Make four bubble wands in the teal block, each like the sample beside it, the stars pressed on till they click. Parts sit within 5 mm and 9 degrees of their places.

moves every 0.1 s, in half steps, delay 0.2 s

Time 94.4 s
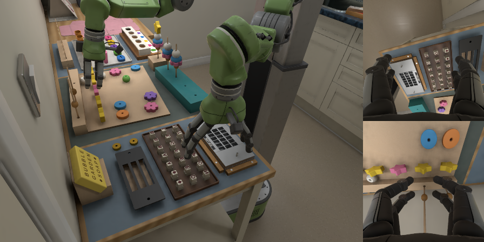C539 R422611441479597492535500406039t518472646i518528646m482527647r482472646e495554497 L521605360500600500401500484126t518574647i518426647m482426647r482574647e558559425

R502498502
hold
R498500502t500502500i500498500m500496499r500502500
R479504495t500504500i500496500m500494499r500504500
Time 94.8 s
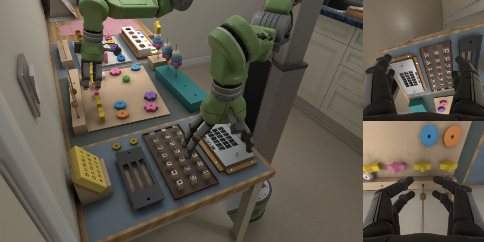C539 R422612440478597491537499407039t518472646i518528646m482527647r482472646e494554496 L521605360500600500401500484126t518574647i518426647m482426647r482574647e558559425

R459506488500500502500m500495500
R455506487t500504500i500496500m500496500r500504500
R463504490t500504500i500496500r500504500
R481500495t500501500i500499500m500499500r500501500
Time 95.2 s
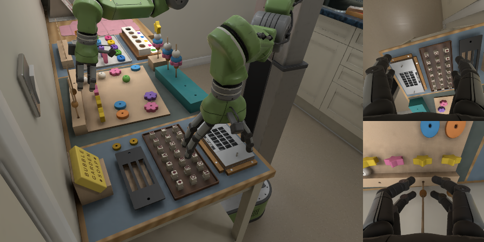C539 R416613438478597491537500407032t518476646i518524646m482522646r482476646e490552494 L521605360500600500401500484126t518574647i518426647m482426647r482574647e558559425

Rt500503499i500495499m500494498r500505499
Rt500501500i500499500m500499500r500501500
Ri500498500m500498500r500502500
R502498502t500505499i500493498m500493498r500507498
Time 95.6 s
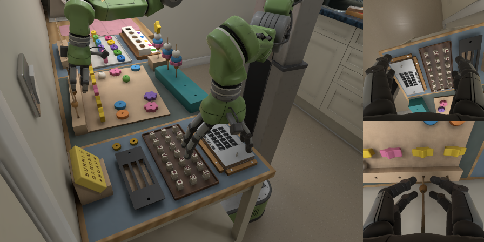C539 R412613436477597491537500407024t518480646i518520646m482518646r482480646e486549492 L521605360500600500401500484126t518574647i518426647m482426647r482574647e558559425

Rt501500500i500499500m500499500r500501500
R500500502t500500501i500501501m500501501r500499501
R500502502t500502501i500499502m500499502r500501502
R500502502i500497501r500503501
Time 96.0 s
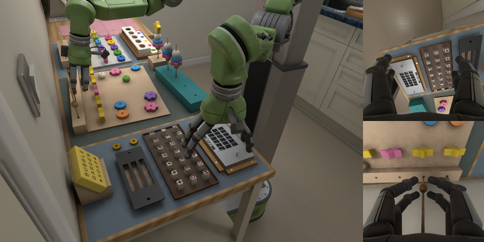C539 R412613436477597491537500407019t518482646i518517645m482516645r482483645e486549492 L521605360500600500401500484126t518574647i518426647m482426647r482574647e558559425

Rt500505500i500495500m500496500r500505500
Rt500505500i500495500m500495500r500505500
Rt500505500i500495500m500495500r500505500
Rt500505500i500495500m500495500r500505500
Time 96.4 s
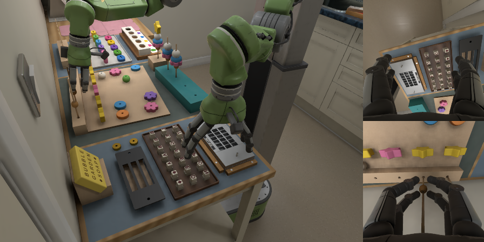C539 R412614436477597491537500407013t518486646i518515647m482514647r482485647e486549491 L521605360500600500401500484126t518574647i518426647m482426647r482574647e558559425

Rt500505500i500495500m500494500r500505500
Rt500505500i500495500m500495500r500505500
Rt500504500i500495500m500499500r500501500
Rt500502499i500495498m500493497r500507497
